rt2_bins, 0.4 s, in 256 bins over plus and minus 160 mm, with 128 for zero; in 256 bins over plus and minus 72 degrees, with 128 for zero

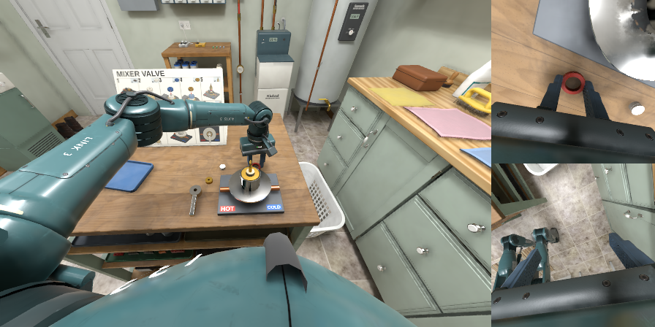R 311 -439 256, 0 0 -100, 0 -100 0, 110. L 544 49 17, -1 0 -100, -38 93 0, 34. Base. Head 10 46. Camera 109 14 469, 69 12 -72, 17 -99 0

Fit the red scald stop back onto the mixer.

0 128 128 128 128 128 128 0 123 128 168 128 128 131 255 128 128 128 128 128
